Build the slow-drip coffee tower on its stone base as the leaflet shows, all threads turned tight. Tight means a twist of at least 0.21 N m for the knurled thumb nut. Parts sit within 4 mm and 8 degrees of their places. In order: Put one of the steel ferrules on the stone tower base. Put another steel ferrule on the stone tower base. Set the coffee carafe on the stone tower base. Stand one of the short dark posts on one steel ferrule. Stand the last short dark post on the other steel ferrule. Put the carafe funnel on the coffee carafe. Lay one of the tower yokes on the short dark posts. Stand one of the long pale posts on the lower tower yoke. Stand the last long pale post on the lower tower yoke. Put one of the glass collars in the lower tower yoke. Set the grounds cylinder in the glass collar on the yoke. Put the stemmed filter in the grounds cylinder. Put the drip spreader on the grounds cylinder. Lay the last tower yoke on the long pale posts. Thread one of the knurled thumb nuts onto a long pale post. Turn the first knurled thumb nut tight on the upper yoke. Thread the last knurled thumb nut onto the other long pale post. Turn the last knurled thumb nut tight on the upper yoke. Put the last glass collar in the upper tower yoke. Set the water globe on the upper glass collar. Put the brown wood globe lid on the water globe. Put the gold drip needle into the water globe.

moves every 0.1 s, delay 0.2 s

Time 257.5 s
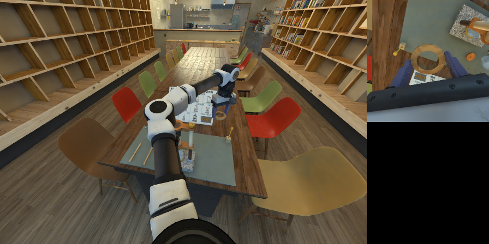C540 R550605388501600501408501461069e484564330 E510540

R447481492
R446486492
R444493491
R444500491e463490474
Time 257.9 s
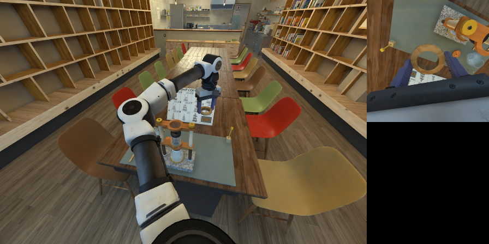C540 R529596385501600501408501461069e468559324 E510540

R444508490e463493472
R447512490e466500474
R458514492
R470512495
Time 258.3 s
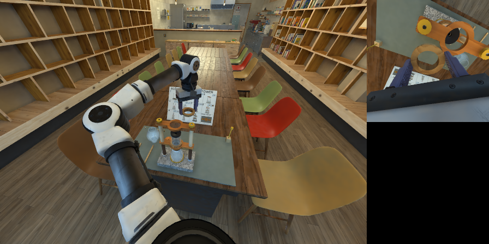C540 R506596381501600501408501461069e452556313 E510540

R485508497
hold
hold
hold
